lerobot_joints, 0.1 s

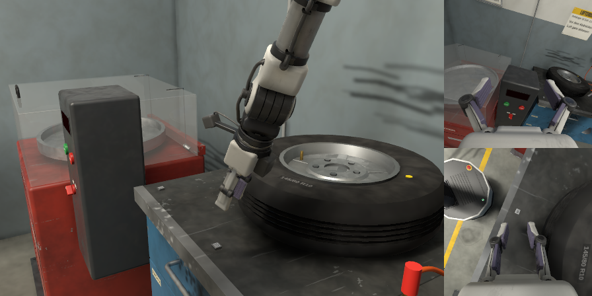R joints 116 62 114 109 1 -58, 379 -420 136, 21 35 -91, 94 -32 10, 36. L joints 127 51 113 96 -59 11, 582 329 401, 77 -63 -7, -61 -77 19, 96. Torso joints 805. Camera -299 -595 471, 91 26 -32, 27 -96 0
{"right_j1.pos": 115.6, "right_j2.pos": 62.3, "right_j3.pos": 113.6, "right_j4.pos": 108.7, "right_j5.pos": 0.8, "right_j6.pos": -58.5, "right_grip.pos": 38, "left_j1.pos": 126.5, "left_j2.pos": 50.6, "left_j3.pos": 112.8, "left_j4.pos": 95.7, "left_j5.pos": -58.5, "left_j6.pos": 10.6, "left_grip.pos": 100, "t1.pos": 805.1}

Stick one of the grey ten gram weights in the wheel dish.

{"right_j1.pos": 108.2, "right_j2.pos": 58.3, "right_j3.pos": 111.5, "right_j4.pos": 103.7, "right_j5.pos": -9.4, "right_j6.pos": -43.1, "right_grip.pos": 38, "left_j1.pos": 126.5, "left_j2.pos": 50.6, "left_j3.pos": 112.8, "left_j4.pos": 95.6, "left_j5.pos": -58.6, "left_j6.pos": 10.7, "left_grip.pos": 100, "t1.pos": 805.0}
